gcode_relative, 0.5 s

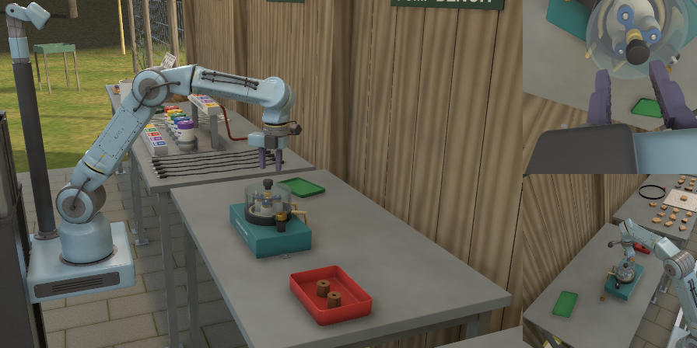R 578 -233 219, 0 -1 -100, -71 70 0, 36. Base. Camera 102 -1548 671, 30 90 -32, 95 -32 -1

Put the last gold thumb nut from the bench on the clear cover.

G91 G1 X17.5 Y95.3 Z-30.9 A0.0 B-0.2 C50.1 S36.1
